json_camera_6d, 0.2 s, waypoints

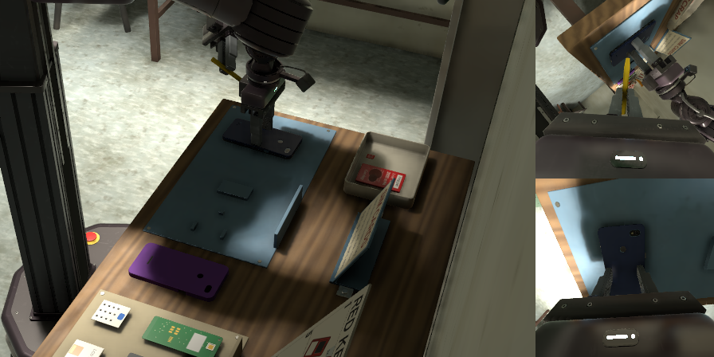R -12 -94 1552, -4 76 65, -39 58 -71, 44. L -81 -227 1586, 2 89 -45, 68 -34 -65, 8. Base. Camera 1741, 4 -76 -65
{"right": {"position": [-0.012, -0.094, 1.552], "rotation": [0.919, 0.279, -0.276, -0.391, 0.585, -0.711], "gripper": 0.044}, "left": {"position": [-0.081, -0.227, 1.586], "rotation": [0.733, 0.293, 0.614, 0.680, -0.344, -0.648], "gripper": 0.008}, "base": [0.000, 0.000, 0.000]}

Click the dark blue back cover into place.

{"right": {"position": [-0.013, -0.086, 1.557], "rotation": [0.919, 0.280, -0.276, -0.392, 0.584, -0.711], "gripper": 0.044}, "left": {"position": [-0.080, -0.227, 1.586], "rotation": [0.732, 0.293, 0.615, 0.681, -0.343, -0.647], "gripper": 0.000}, "base": [0.000, 0.000, 0.000]}
